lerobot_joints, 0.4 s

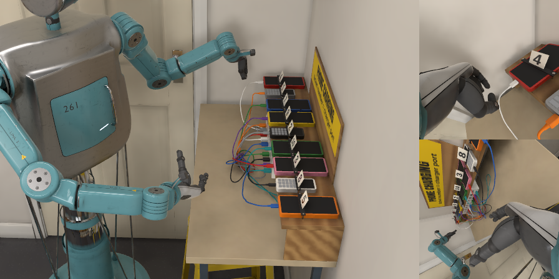R joints 55 7 -64 56 -59 63 -125, 433 124 201, -59 78 21, 35 48 -80, 96, tips 15 -12 123, 21 106 124, 4 106 125. L joints -15 32 60 105 0 -96 77, 157 729 163, 21 17 -96, 55 -83 -3, 7, tips 18 -31 106, 18 -63 108, 6 -43 74. Torso joints 418. Base. Camera 1227 -711 1072, -54 62 -56, 75 66 0
{"right_j1.pos": 54.5, "right_j2.pos": 7.2, "right_j3.pos": -64.0, "right_j4.pos": 56.1, "right_j5.pos": -59.5, "right_j6.pos": 62.8, "right_j7.pos": -124.5, "right_grip.pos": 100, "right_thumb_x.pos": 15.1, "right_thumb_y.pos": -12.0, "right_thumb_z.pos": 123.1, "right_index_x.pos": 21.2, "right_index_y.pos": 105.6, "right_index_z.pos": 124.2, "right_middle_x.pos": 4.1, "right_middle_y.pos": 106.3, "right_middle_z.pos": 125.3, "left_j1.pos": -14.7, "left_j2.pos": 31.9, "left_j3.pos": 59.7, "left_j4.pos": 104.7, "left_j5.pos": -0.2, "left_j6.pos": -95.6, "left_j7.pos": 76.7, "left_grip.pos": 7, "left_thumb_x.pos": 17.9, "left_thumb_y.pos": -31.2, "left_thumb_z.pos": 106.5, "left_index_x.pos": 17.8, "left_index_y.pos": -62.7, "left_index_z.pos": 107.8, "left_middle_x.pos": 6.2, "left_middle_y.pos": -43.4, "left_middle_z.pos": 73.9, "t1.pos": 417.6, "forward.pos": 0.0, "left.pos": 0.0, "turn_left.pos": 0.0}

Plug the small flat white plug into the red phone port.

{"right_j1.pos": 54.5, "right_j2.pos": 7.2, "right_j3.pos": -64.0, "right_j4.pos": 56.1, "right_j5.pos": -59.5, "right_j6.pos": 62.8, "right_j7.pos": -124.5, "right_grip.pos": 100, "right_thumb_x.pos": 15.0, "right_thumb_y.pos": -12.0, "right_thumb_z.pos": 123.1, "right_index_x.pos": 21.2, "right_index_y.pos": 105.6, "right_index_z.pos": 124.3, "right_middle_x.pos": 4.0, "right_middle_y.pos": 106.3, "right_middle_z.pos": 125.3, "left_j1.pos": -16.8, "left_j2.pos": 28.7, "left_j3.pos": 64.1, "left_j4.pos": 109.4, "left_j5.pos": 3.3, "left_j6.pos": -94.7, "left_j7.pos": 74.2, "left_grip.pos": 7, "left_thumb_x.pos": 17.8, "left_thumb_y.pos": -31.2, "left_thumb_z.pos": 106.4, "left_index_x.pos": 18.3, "left_index_y.pos": -62.9, "left_index_z.pos": 108.4, "left_middle_x.pos": 6.1, "left_middle_y.pos": -43.6, "left_middle_z.pos": 74.0, "t1.pos": 417.6, "forward.pos": 0.1, "left.pos": -0.1, "turn_left.pos": 0.0}
